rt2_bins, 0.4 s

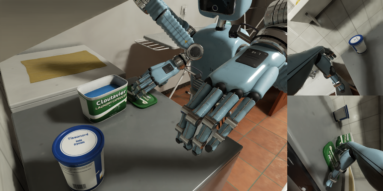R 447 -65 28, -1 -54 -84, 100 5 -4, 108, tips 16 17 124, 25 161 124, 7 161 125, -11 161 120, -28 157 102. L 630 322 212, 0 0 -100, -100 -1 0, 108, tips 16 -21 127, 24 -156 127, 6 -157 126, -11 -158 122, -28 -157 102. Camera 891 444 434, -53 -65 -54, -79 61 4

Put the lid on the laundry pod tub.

0 127 132 123 128 128 128 0 128 128 128 128 128 128 128 128 128 128 128 128 128 128 128 128 128 128 128 128 128 0 128 128 128 128 128 128 128 128 128 128 128 128 128 128 128
